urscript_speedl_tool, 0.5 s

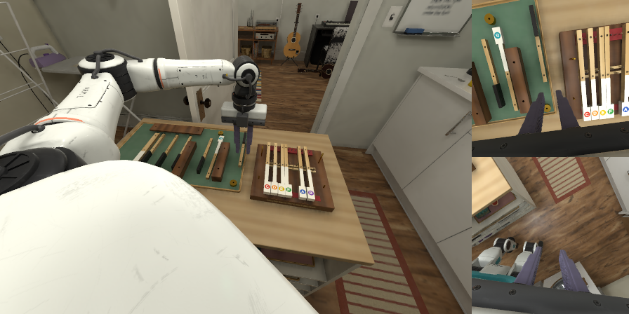R 372 273 -138, 0 100 1, 66 1 -75, 40. L 25 408 460, 1 100 0, 99 -1 -17, 26. Base. Head 48 44. Camera 1348, 0 70 72, 100 0 0

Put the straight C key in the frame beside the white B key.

speedl(in_tool([0.000, 0.000, 0.000, 0.00, 0.00, 0.00]), a=5) # right
rq_move(176) # right
speedl(in_tool([0.010, -0.277, -0.001, 0.00, 0.00, -0.02]), a=5) # left
rq_move(204) # left
set_base([0.000, 0.000, 0.000])
set_head([0.00, 0.00])
